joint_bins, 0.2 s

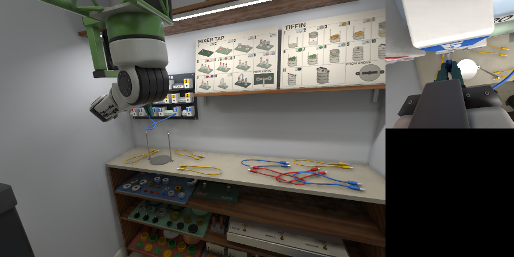R joints -69 73 57 66 -65 -88 14, 885 368 289, 39 -1 -92, -1 -100 0, 14. Torso joints 463. Base. Camera -95 -295 476, 90 34 -26, 34 -94 -7

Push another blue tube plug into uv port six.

134 131 127 118 129 129 131 0 128 128 128 128
